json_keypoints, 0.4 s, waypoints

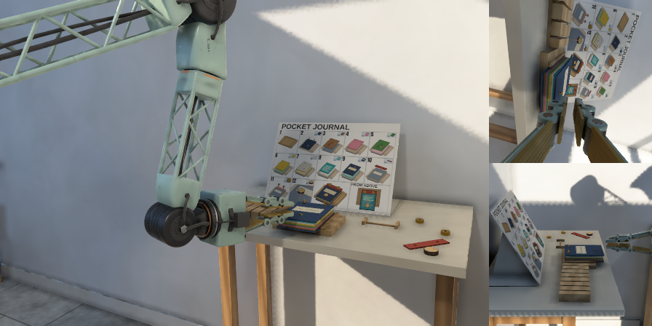R 824 -281 87, 93 -34 -14, 15 0 99, 13. Base. Camera -139 -732 423, 85 50 -19, 50 -87 -4
{"arm": {"points": [712.7, -240.4, 103.5, 821.9, -281.2, 70.5, 826.8, -281.1, 103.1]}, "base": [0.0, 0.0, 0.000]}

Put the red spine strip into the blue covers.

{"arm": {"points": [722.1, -273.3, 150.0, 813.2, -320.3, 77.7, 836.5, -324.6, 146.7]}, "base": [-0.2, 0.0, 0.000]}
